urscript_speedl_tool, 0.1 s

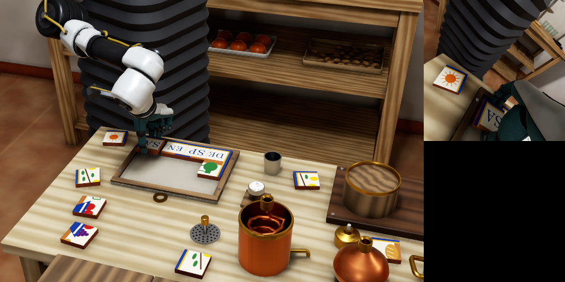R -153 780 1167, -1 100 0, 29 0 96, 50, tips 15 12 125, 23 77 125, 6 77 125, -10 43 56, -22 42 50. Base. Camera 1579, 0 56 83, 100 0 0

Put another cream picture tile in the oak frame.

speedl(in_tool([-0.006, 0.013, 0.015, 0.05, -0.11, 0.08]), a=5)
rq_move(160)
set_thumb([0.000, 0.000, 0.000])
set_index([0.000, 0.000, 0.000])
set_middle([0.000, 0.000, 0.000])
set_ring([0.000, 0.000, 0.000])
set_little([0.000, 0.000, 0.000])
set_base([0.000, 0.000, 0.00])
